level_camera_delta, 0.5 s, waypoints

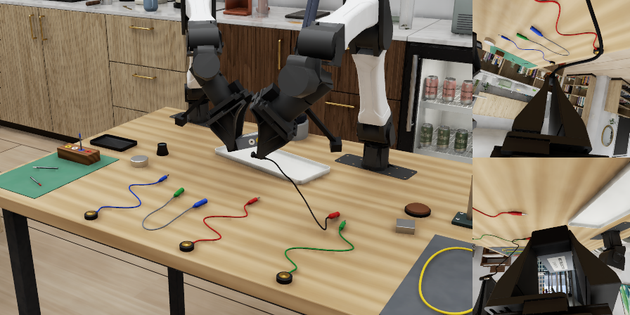R -12 496 1355, 56 79 -26, 31 9 95, 48. L 48 442 1147, -71 67 19, -13 13 -98, 8. Camera 597, 0 37 93, 100 1 0

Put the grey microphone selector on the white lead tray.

R500500499500500500490 L514517572499523513492
